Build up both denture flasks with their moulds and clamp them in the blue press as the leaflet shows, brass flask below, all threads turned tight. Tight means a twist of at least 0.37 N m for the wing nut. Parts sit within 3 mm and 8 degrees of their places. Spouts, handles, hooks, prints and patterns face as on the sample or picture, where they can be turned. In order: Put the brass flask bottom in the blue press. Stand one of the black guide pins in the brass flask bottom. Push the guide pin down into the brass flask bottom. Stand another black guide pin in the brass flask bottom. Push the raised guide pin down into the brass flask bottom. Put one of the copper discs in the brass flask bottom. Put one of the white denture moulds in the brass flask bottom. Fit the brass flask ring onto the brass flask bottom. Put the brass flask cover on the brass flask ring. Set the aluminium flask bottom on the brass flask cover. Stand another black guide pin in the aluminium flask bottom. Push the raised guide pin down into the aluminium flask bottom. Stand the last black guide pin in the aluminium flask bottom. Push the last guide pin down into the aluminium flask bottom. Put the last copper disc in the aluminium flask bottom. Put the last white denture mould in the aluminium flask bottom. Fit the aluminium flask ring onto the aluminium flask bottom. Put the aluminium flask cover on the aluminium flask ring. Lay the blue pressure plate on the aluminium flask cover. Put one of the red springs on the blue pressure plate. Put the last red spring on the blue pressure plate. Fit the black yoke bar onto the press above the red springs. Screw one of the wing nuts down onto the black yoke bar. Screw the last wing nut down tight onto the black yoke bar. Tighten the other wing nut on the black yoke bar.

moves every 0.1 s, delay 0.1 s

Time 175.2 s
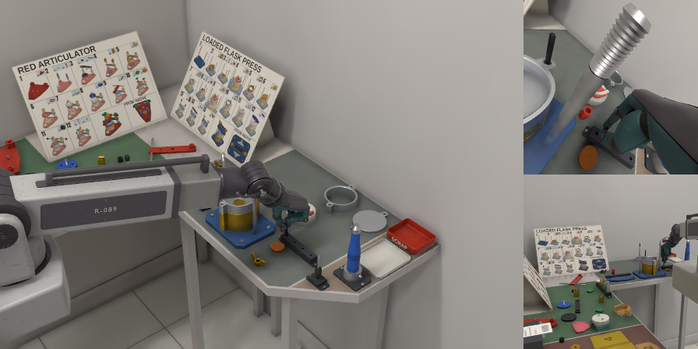C535 R513782596500600501580500560000t520537623i521554621m506537587r491531579l482532571e471729567

Rt500509498
Rt500507497i499498499
Rt500504496i499495499
Rt501502496i499495499
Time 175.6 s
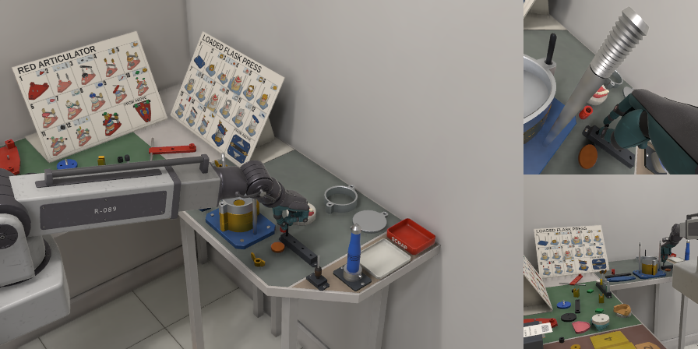C535 R513782596500600501580500560000t520541623i522560622m506537587r491531579l482532571e471729567

Rt502500496i499492498
Rt502499497i499488496
Rt501499499i499487496
Rt501501501i499488496
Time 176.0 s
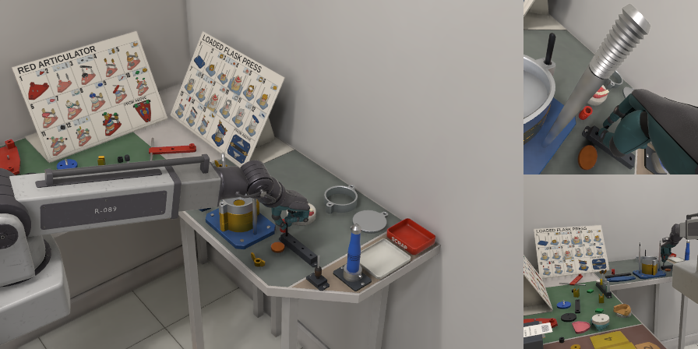C535 R513782596500600501580500560000t522536620i521554621m506537587r491531579l482532571e471729567

hold
Ri499494498
hold
hold
R500497499
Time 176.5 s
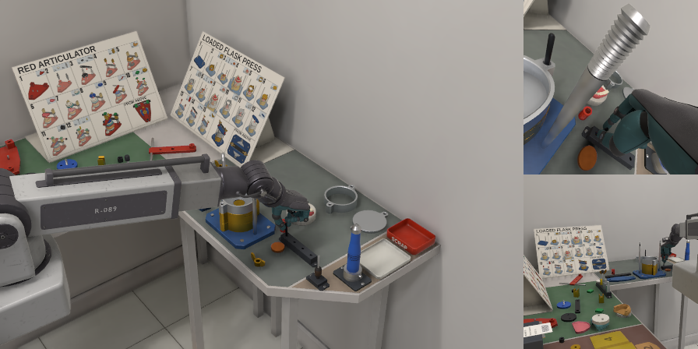C535 R513782596500600501580500560000t522535622i520551620m506537587r491531579l482532571e471729567

R500493499
R500489500
R500487500i501505502
R501482500i502509503
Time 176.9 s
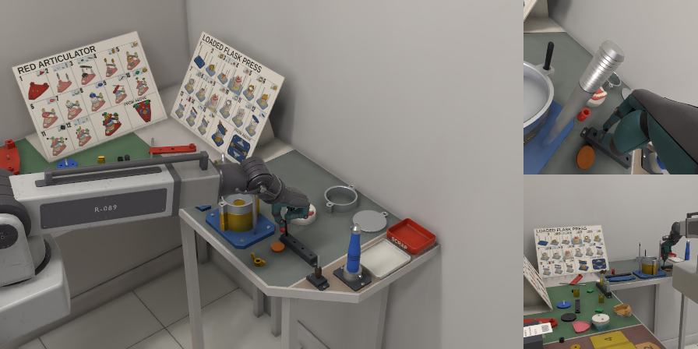C535 R513779596500600501580500560000t522534623i520551620m506537587r491531579l482532571e471726567

R501475500t499504499i503512503
R501464500t495503500i503510502
R501453499i500499500
R501449499i498494498
